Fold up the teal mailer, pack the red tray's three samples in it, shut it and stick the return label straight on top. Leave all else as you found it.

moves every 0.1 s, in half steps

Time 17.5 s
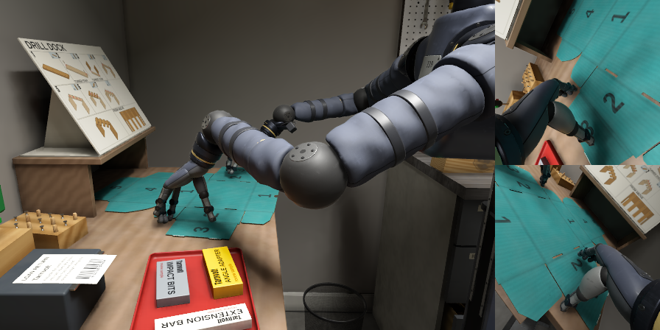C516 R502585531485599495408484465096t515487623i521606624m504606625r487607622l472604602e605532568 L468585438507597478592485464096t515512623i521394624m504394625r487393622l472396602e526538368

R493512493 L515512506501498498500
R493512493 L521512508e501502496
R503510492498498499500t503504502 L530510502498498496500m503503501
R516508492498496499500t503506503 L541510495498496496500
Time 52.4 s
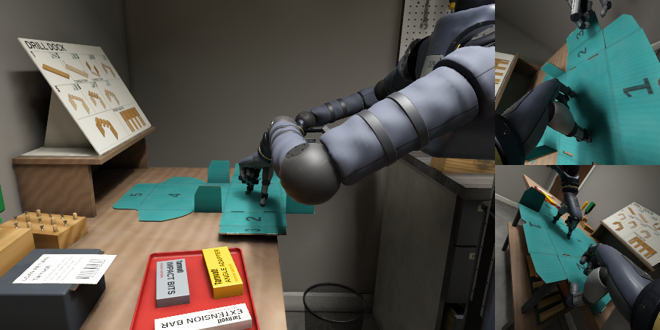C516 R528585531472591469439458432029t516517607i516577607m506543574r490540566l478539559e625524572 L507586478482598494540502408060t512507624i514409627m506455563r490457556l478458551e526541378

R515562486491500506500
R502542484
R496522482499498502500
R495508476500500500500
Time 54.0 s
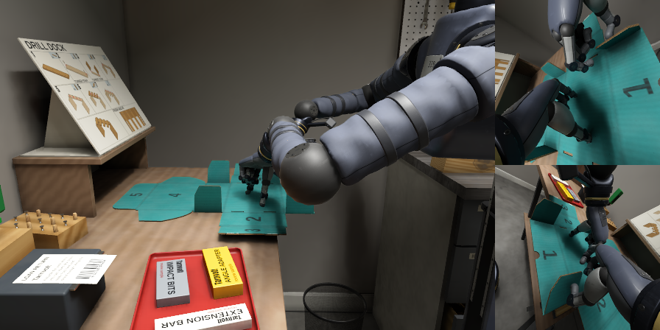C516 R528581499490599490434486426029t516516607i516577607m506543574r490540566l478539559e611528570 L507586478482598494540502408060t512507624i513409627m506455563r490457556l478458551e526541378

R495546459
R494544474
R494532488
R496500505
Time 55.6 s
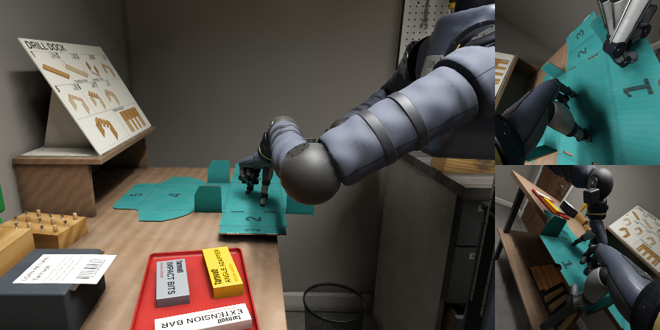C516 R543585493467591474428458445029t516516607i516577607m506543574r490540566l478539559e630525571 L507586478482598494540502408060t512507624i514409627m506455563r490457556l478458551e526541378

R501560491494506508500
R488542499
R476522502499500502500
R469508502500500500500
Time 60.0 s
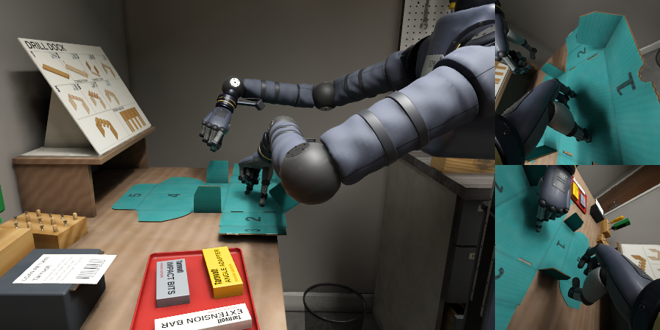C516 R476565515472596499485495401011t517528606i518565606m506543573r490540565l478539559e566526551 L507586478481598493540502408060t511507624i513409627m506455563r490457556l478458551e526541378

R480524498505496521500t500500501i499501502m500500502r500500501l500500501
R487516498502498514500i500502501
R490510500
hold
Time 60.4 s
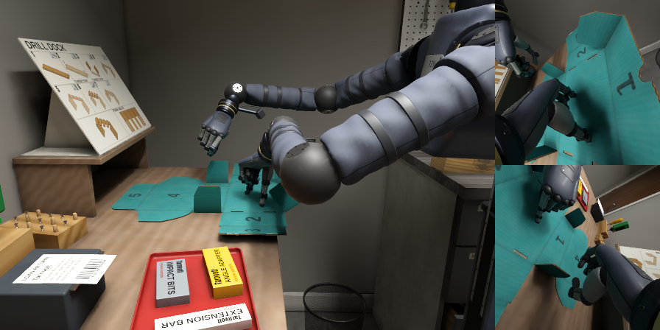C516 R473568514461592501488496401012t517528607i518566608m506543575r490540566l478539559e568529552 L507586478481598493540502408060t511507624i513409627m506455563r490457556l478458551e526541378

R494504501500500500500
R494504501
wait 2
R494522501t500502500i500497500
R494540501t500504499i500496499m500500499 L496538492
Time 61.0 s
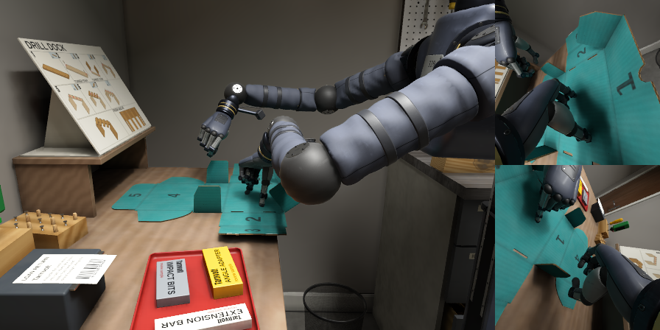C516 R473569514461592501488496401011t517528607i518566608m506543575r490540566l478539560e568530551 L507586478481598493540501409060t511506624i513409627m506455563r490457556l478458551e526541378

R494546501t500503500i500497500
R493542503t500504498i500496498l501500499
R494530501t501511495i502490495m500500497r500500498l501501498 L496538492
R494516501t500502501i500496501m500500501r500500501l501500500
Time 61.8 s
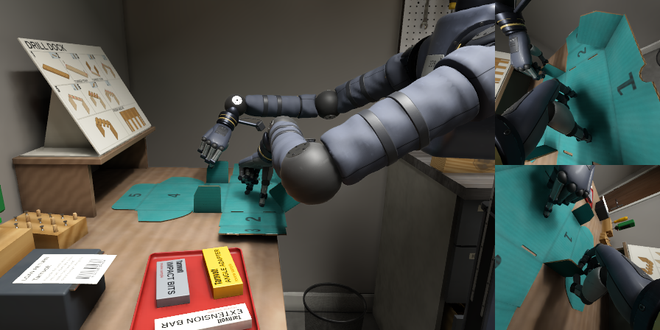C516 R473577514461592501488496401000t518536607i519556608m506543573r490540566l479539560e568533549 L507586478481598493541502409060t512506624i513409627m506455563r490457556l478458551e526541378

Rt500504500i500495500
R496508502t500504500i500500499
R502502501500498500500t500500499i500498499
R512498501t501509494i502489493m500501499r500500498l500500499
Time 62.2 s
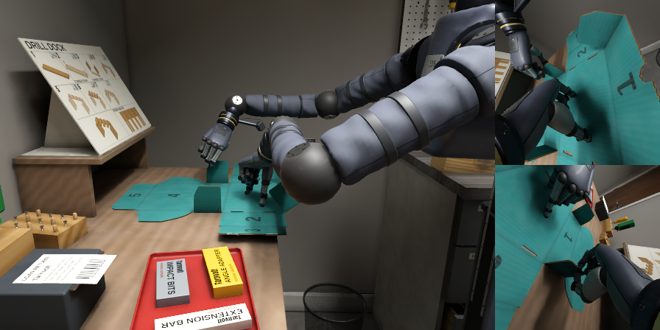C516 R474577514460592501488496401000t517538607i519554608m506543574r490540566l479539560e569533550 L507586478481598494541502409060t512507624i513409627m506455563r490457556l478458551e526541378

R519492501500500503500t503518487i504481487m500500497r500500497l500500497
R522488504t503521485i504480484m500500497r500500497l501500497
R528490503500500503500t504522484i505479483m500500497r500500497
R530492502499500504500t504522483i505478482m500500497r500500497l501501498
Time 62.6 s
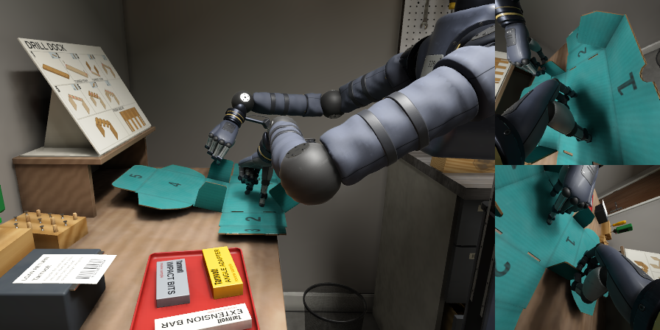C516 R479574513458591501489496401000t517539606i519553608m506543571r490540563l479539557e574533554 L507586478482598494541502409060t512507624i514409627m506455563r490457556l478458551e526541378

R532494503m500500497r500500497l500500498e536494529
R533498502499500502500m500500497r500500497l500500498e534492527
R533502502500500503500m500500497r500500497l500500498
R535506503500500503500
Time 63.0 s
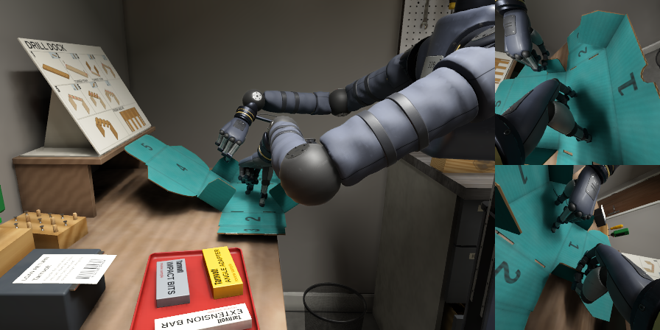C516 R486572513454589501489495401000t517539606i519553609m507544567r490540559l479540554e582532560 L507586478482598494540502408060t512507624i515409627m506455563r490457556l478458551e526541378

R535512503m500500497r500501498l500501498 L494540491497498498500
R533516502500500500500
R530520502500500503500
R529526504m500501498r499501499l500501499
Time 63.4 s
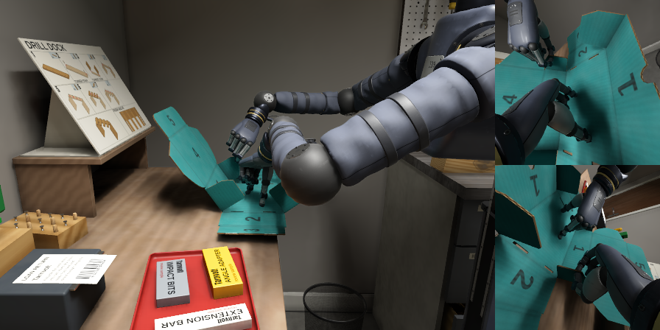C516 R493573513451587501489495401000t517540606i519553609m507544564r491541557l479541552e590532564 L507586478482598494540502409060t511506624i514409627m506455563r490457556l478458551e526541378

R528530503500500500500
R525532503502500501500
R516534505i505478480r500502499
R509532504500500500500
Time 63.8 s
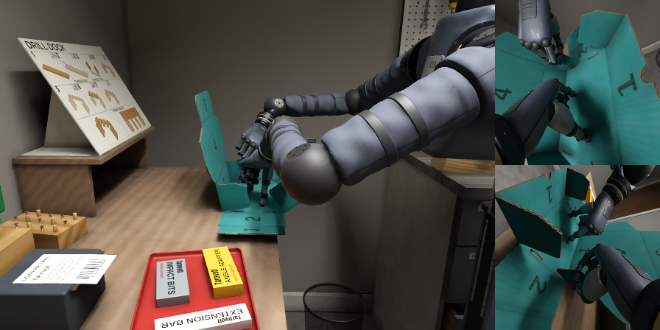C516 R500576513449586501489495401000t517539606i519553609m507545563r490542556l478541551e596533566 L507586478481598494541502409059t511506624i514408627m506455563r490457556l478458551e526541378

R499528504
R495526504
hold
hold
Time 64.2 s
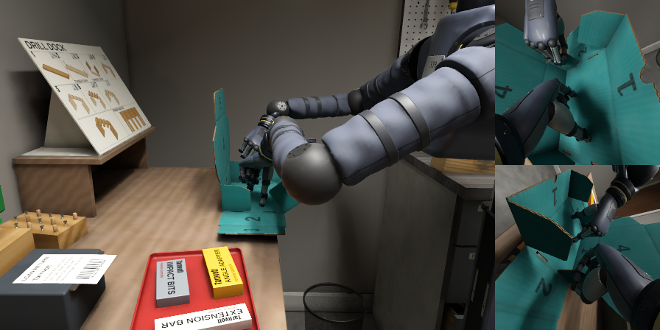C516 R501578513448585501489494401000t517539605i519553608m507545563r490543556l478541551e598533566 L507586478481598494541502409059t511506624i514408627m506455563r490457556l478458551e526541378

hold
L496518492498502496500t504486503i501507501m500500501r500500501
L496492492t504494502i501499500m500501505r500501504l500501501
L495456496498502499500t504505499i501489498m500501509r500502508l500501505
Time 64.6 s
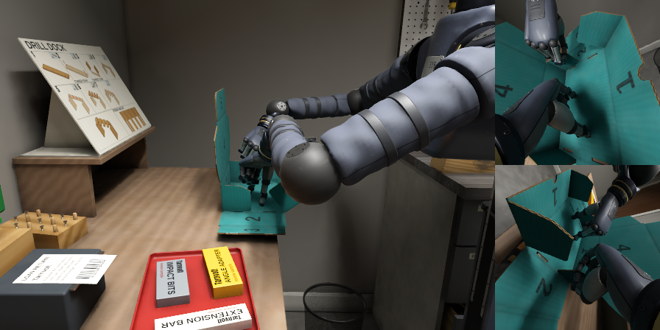C516 R501578513448586501489494401000t518539605i519553608m507545563r490543556l478541551e598533566 L507585477483598493540500408048t513498626i515413628m506456565r490458557l478458551e525540378

L496422499t502514497i501481496m500499507r500501506l501502505e480458498
L504412498503504502500i500485496m500500506r500501503l500501504e480456493
L509420494507506507500t500506498r500500502e486466485
L514440488512510514500r500500502l500500502
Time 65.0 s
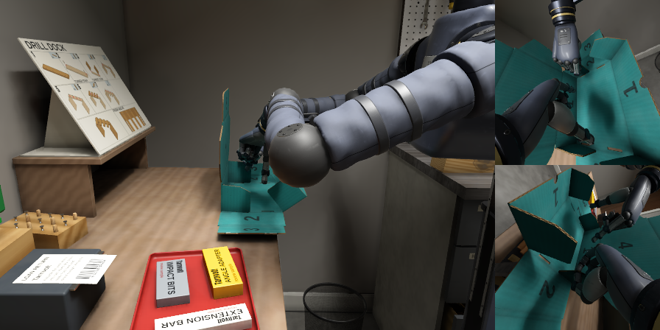C516 R500579513449586501489494401000t517539605i519553608m507545563r490543556l478541551e597533566 L507568476480598496537504407071t515511623i515395624m506456573r490459563l478460556e521532376

L517458483516514519500r500500502
L521468481518516523500l500500502
L523470482518518523500r500501501l500500501
L523470482518518523500
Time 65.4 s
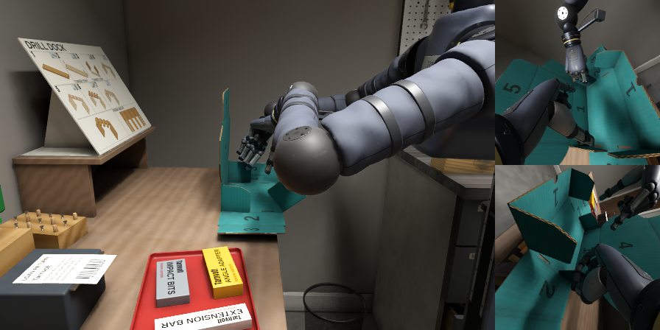C516 R500579513449586501489494401000t517539605i519553608m507545563r490543556l478541551e597533566 L511559473464593512524521405072t515512623i515394624m506456574r490459566l478460558e523533365

L524472480520516524500l501501501
L529482477520518524500
L538494471518518523500
L550512462515518523500
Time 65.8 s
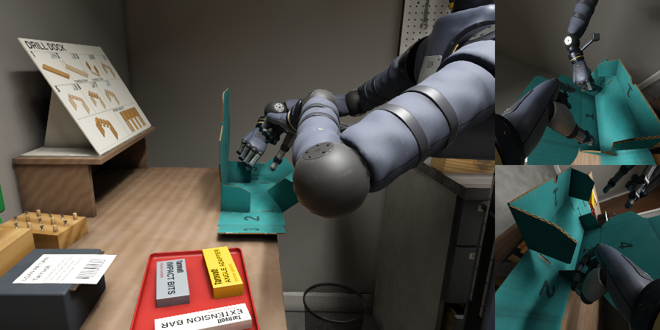C516 R500579513449586501489494401000t517539605i519553608m507545563r490543556l478541551e597533566 L518554468451582530506538408072t515512623i515394624m506456574r490460566l479461559e529536353

L559526459512520524500
L561530460512520524500
L553528464510516520500
L539522474507512515500
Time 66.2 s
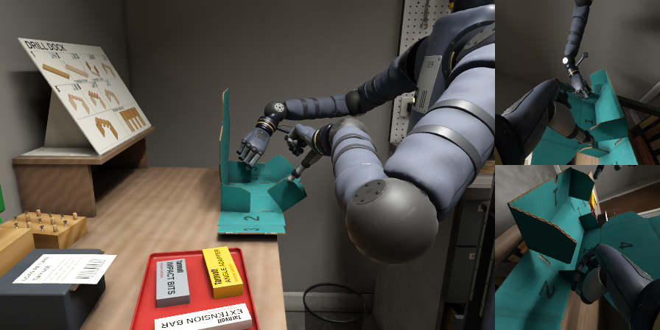C516 R500579513449586501489494401000t517539605i519553608m507545563r490543556l478541551e597533566 L530559460443569545485545412072t515512623i515394624m506456574r490460566l479461559e543543337

L523514485506508509500
L510508493502504504500
L504504498
L500502500500500500500
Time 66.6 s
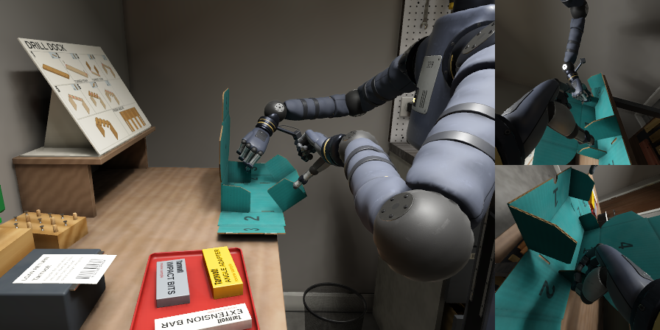C516 R500579513449586501489494401000t517539605i519553608m507545563r490543556l478541551e597533566 L534561457441565549480547414072t515512623i515394624m506456574r490460566l479461559e548544333

hold
hold
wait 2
L498502503
hold
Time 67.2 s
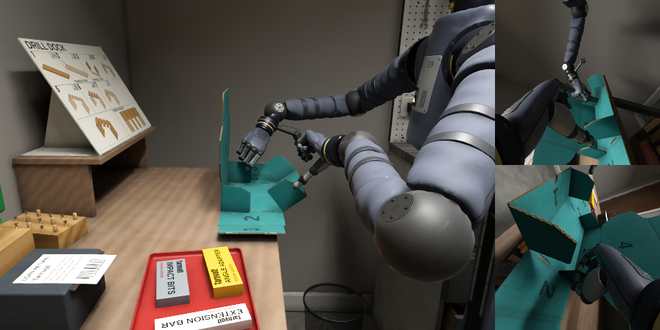C516 R500579513449586501489494401000t517539605i519553608m507545563r490543556l478541551e597533566 L534561458442565549480547414072t515512623i515394624m506456574r490460566l479461559e548544334

hold
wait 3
Lt502499501i500499500m500500501
Lt524485503i502490496m499500512r500501503
Lt552455494i506480490m498480541r499495528l500500512
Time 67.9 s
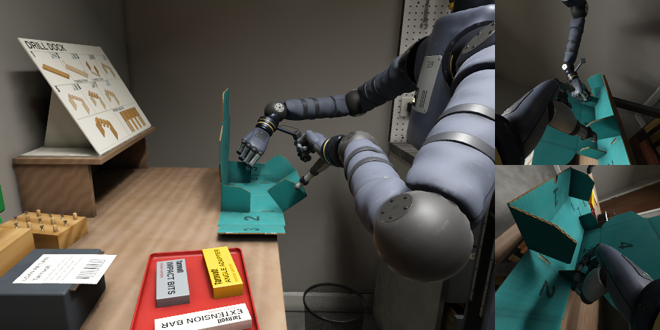C516 R500579513449586501489494401000t517539605i519553608m507545563r490543556l478541551e597533566 L534561458442565549480547414066t531504625i516389622m506457583r490461569l479461560e548544334

Lt556426475i509468478m497430548r495459553l494485536
Lt527412456i509472477m499398516r492413539l484445541
Lt489426458i506480481m500418489r493403501l481421514
Rt505522485i505478482 Li503492491r498437478l486435489
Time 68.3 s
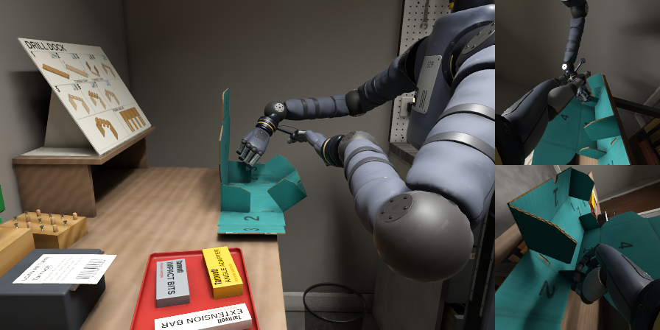C516 R500579513449586501489494401000t517539605i519553608m507545563r490543556l478541551e597533566 L534561458442565549480547414034t569406579i526358599m504356611r482367610l461395600e548544334

Li501497496m500488490r500477482l495472485
Lt492495498m500493493r500494493l500492492
L490512500r500495494l501496495
L468538504500498500500e500504503
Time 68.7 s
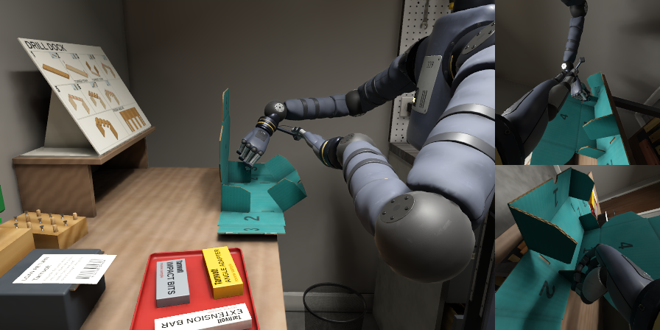C516 R500579513449586501489494401000t517539606i519553608m507545563r490543556l478541551e597533566 L532563458441565549480547414029t556396575i526357597m504347602r482357600l460378586e548544334

L450558508500496500500r500496495l500498498e504514508
L446564510t501500500
L451560509500498500500r500498497
L459548505
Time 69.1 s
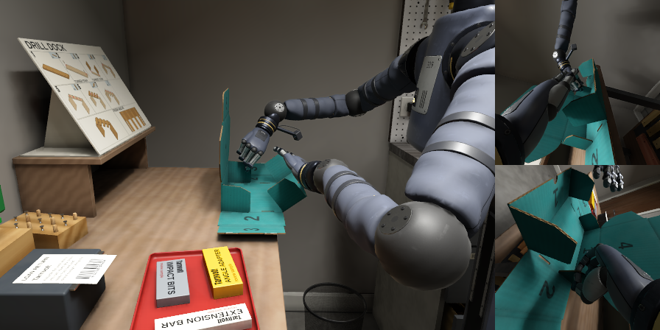C516 R500579513449586501489494401000t517539606i519553608m507545563r490543556l478541551e597533566 L521576459440565547482547413030t557396575i526357597m504347602r483356599l460377585e550548336

L469536502501498496500t499499500
L469522502500498490500
L469514502498500482500t499500500
L467514501498500472500t499500500
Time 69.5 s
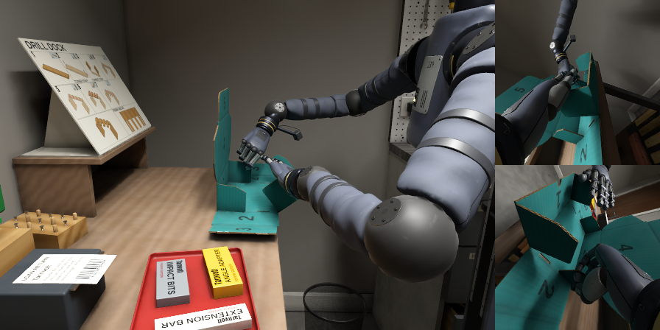C516 R500579513449586501489494401000t517539606i519552608m507545563r490543556l478541551e597533566 L516580460446569547486548413029t555396574i526357597m504347602r483357600l460377585e547547338

L466516500499500467500
L468520499499500464500t501500500
L472524497498500462500t500500501
L474530498498500462500t501500500
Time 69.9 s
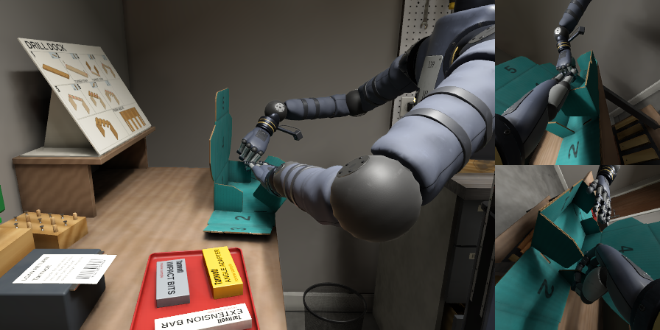C516 R500579513449586501489494401000t517539606i519552608m507545563r490543556l478541551e597533566 L511583460470583547501550413029t555396574i526357597m504347602r483357600l460377585e537536340

L477534498499498464500t502501500
L481538496499498464500t501500500
L488542496499500464500t502501500
L496544499502500467500
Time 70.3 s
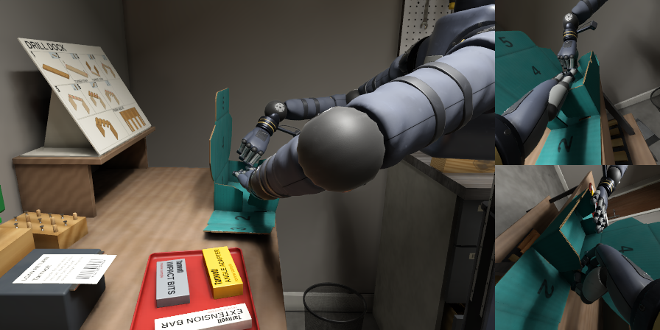C516 R500579513449586501489494401000t518539606i519552608m507545563r490543556l478541551e597533566 L508586460494588548515548414029t555395574i526357597m504347602r483357600l460377585e528523345

L504542501503500468500t503502501
L513544499504500471500t501501501
L513540502504500478500t503502501
L512542504501500488500t502502502
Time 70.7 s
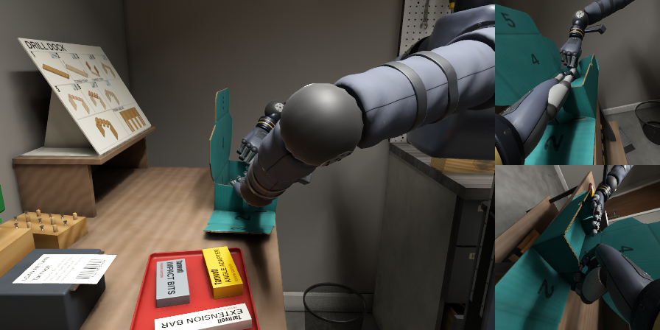C516 R500579513449586501489494401000t518539606i519552608m507545563r490543556l478541551e597533566 L510588462512585551525547415028t555395573i526357597m504347602r483357600l460377585e523517351

L509542504501500496500
L507544500t502502503
L507544497
Lt500502504
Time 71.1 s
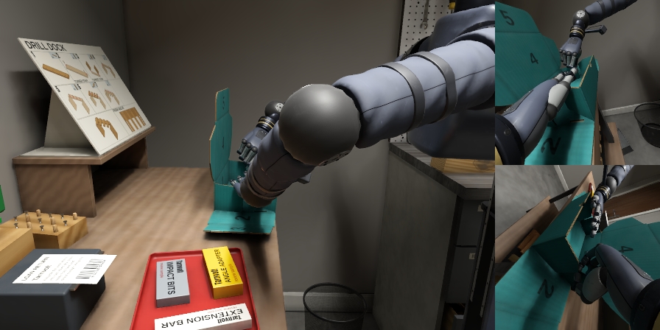C516 R500579513448586501489494401000t518539606i519552608m507545563r490543556l478541551e597533566 L511588463513585551526547415029t557396573i526357597m504347602r483357600l460377585e522518352

Lt501503504
L506544495
hold
Lt500502503
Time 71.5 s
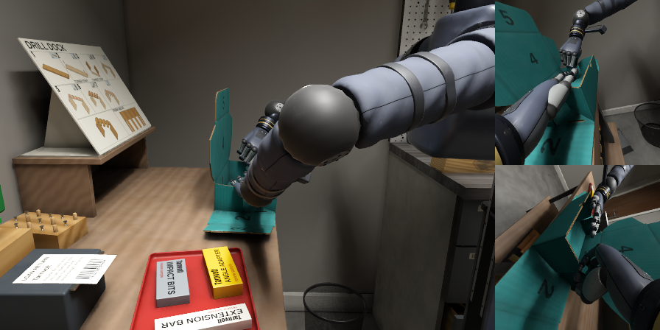C516 R500579513448586501489494401000t517539606i519552608m507545563r490543556l478541551e597533566 L511588463513585551526547415030t557396574i526357597m504347602r483357600l460377585e522518352

Ll500500501
hold
Rt503514492i503486489 L506544495
R497504500t500503499i500497499 Lt500502504
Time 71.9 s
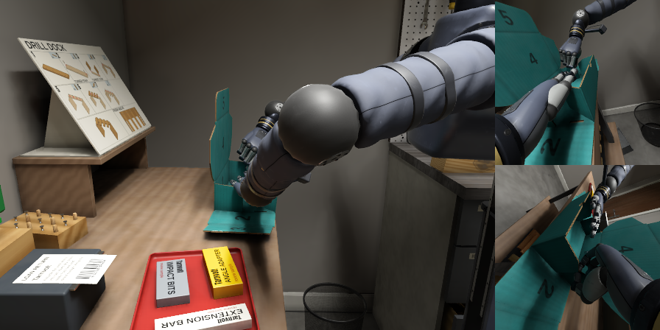C516 R500579513448586501489494401000t517539606i519552608m507545563r490543556l478541551e597533566 L511588463513585551526547415029t556396574i526357597m504347602r483357600l460377585e522518352

R500502500t500499500i500501500
R500498500t500497500i500503500
R496492502498500499500t500499500i500501500 Lt501503504l499500500
R490482503497502498500t500498500i500501500 Lt500502503
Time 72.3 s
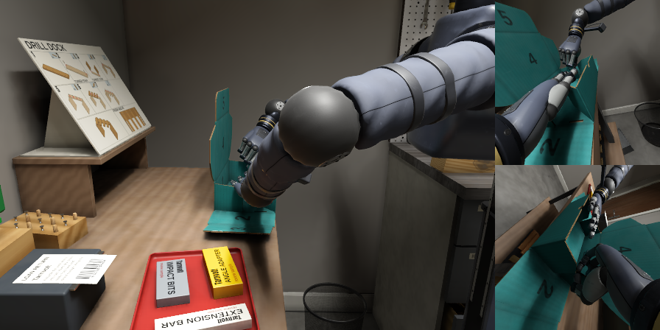C516 R500578514449586500489494401000t517537606i519555609m507545563r490543556l478541551e597533566 L511588463512585551525547415029t555396575i526357597m504347602r483357600l460377585e522518352

R485470504494502498500t500494500i499508500m500500502r500499501l500499501 Lt502503503l500500499
R476456505490502497500t500492500i499510499m500499506r500500503l500499504 Lt502503503
R468450504488502496500t500497500i499506499m500498507r500499504l500499503 Ll500500499
R454450499491502496500t500496500i499506499m500499507r500497504l501498503 L506542492
